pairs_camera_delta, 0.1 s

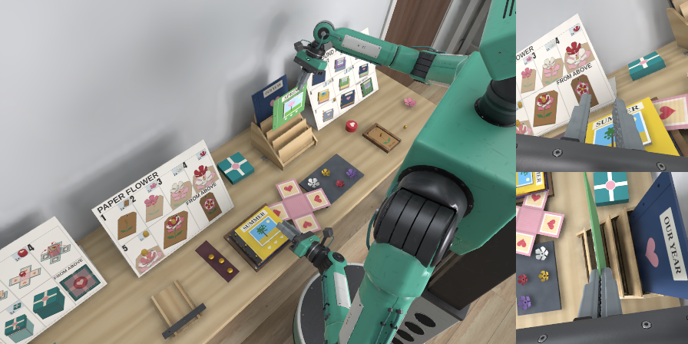R 155 -319 1429, -35 79 49, -68 -58 45, 1. L 83 179 1284, -72 -56 42, 54 -6 84, 26. Base. Camera 2068, 1 -59 -81

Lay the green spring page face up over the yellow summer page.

R: position x=+1 y=-26 z=-46 rotation rx=-1.1 ry=+0.6 rz=+0.2 grip=-1 | L: position x=+19 y=-17 z=+1 rotation rx=-1.1 ry=-6.8 rz=+6.8 | base forward=+0 left=+0 turn_left=+0.0
